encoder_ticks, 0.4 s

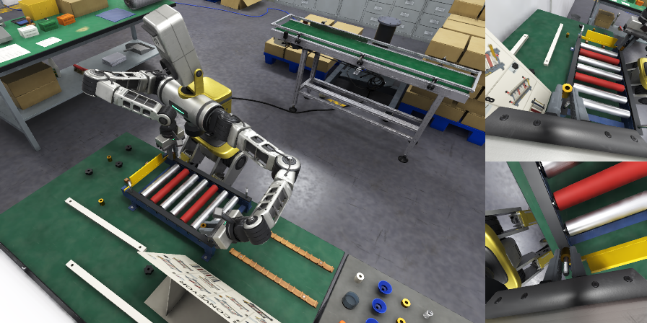R joints 113 0 -95 124 -73 73 29, 199 48 96, 0 0 -100, 100 3 0, 16. L joints 110 90 -100 74 -39 97 -84, 379 456 191, 19 -78 -60, -97 -23 -1, 16. Torso joints 293. Base. Camera 698 854 997, -54 -45 -71, -68 73 5
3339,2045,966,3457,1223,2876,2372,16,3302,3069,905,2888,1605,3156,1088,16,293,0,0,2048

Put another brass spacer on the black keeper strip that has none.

3339,2045,966,3457,1223,2877,2372,0,3259,3052,886,2742,1689,3265,959,0,293,0,0,2048
